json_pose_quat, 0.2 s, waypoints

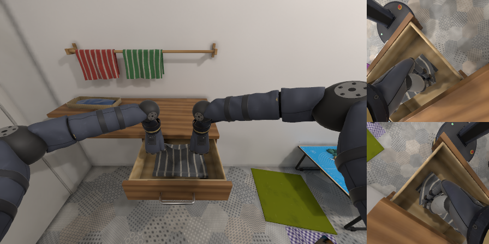R 603 -75 789, 70 6 -71, -71 -6 -70, 0, tips 14 40 125, 22 50 126, 8 51 125, -12 47 122, -28 49 110. L 605 125 789, 69 -7 -72, 71 -7 70, 0, tips 13 -41 125, 22 -47 125, 3 -48 126, -12 -47 122, -28 -49 109. Base. Head 0 33. Camera 139 0 1219, 84 0 -54, 0 -100 0
{"right": {"position": [0.603, -0.075, 0.789], "rotation": [0.278, -0.680, 0.628, -0.256], "gripper": 0.000, "thumb": [0.014, 0.040, 0.125], "index": [0.022, 0.050, 0.126], "middle": [0.008, 0.051, 0.125], "ring": [-0.012, 0.047, 0.122], "little": [-0.028, 0.049, 0.110]}, "left": {"position": [0.605, 0.125, 0.789], "rotation": [0.279, 0.686, 0.623, 0.253], "gripper": 0.000, "thumb": [0.013, -0.041, 0.125], "index": [0.022, -0.047, 0.125], "middle": [0.003, -0.048, 0.126], "ring": [-0.012, -0.047, 0.122], "little": [-0.028, -0.049, 0.109]}, "base": [0.000, 0.000, 0.000], "head": [0.001, 0.575]}

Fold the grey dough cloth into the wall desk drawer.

{"right": {"position": [0.613, -0.076, 0.781], "rotation": [0.279, -0.680, 0.628, -0.256], "thumb": [0.019, 0.078, 0.105], "index": [0.018, 0.030, 0.115], "middle": [0.005, 0.039, 0.119]}, "left": {"position": [0.615, 0.126, 0.781], "rotation": [0.280, 0.685, 0.623, 0.253], "thumb": [0.020, -0.077, 0.106], "index": [0.018, -0.029, 0.115], "middle": [0.005, -0.038, 0.120], "little": [-0.028, -0.050, 0.109]}}
